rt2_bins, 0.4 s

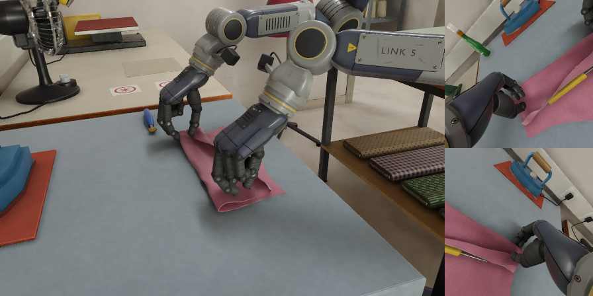R 561 -261 26, -1 0 -100, 100 4 -1, 18, tips 15 30 125, 24 64 125, 6 63 125, -10 40 66, -21 39 59. L 514 -23 25, -1 0 -100, -100 -4 1, 9, tips 15 -35 124, 24 -59 125, 6 -59 125, -10 -41 66, -21 -39 59. Camera 675 456 346, -24 -86 -45, -96 29 -4

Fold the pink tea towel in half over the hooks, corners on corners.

0 127 128 125 128 129 128 236 128 130 127 128 127 128 128 126 128 128 128 128 128 128 128 127 127 126 128 128 128 255 129 120 125 128 132 127 127 133 126 128 128 126 129 128 126
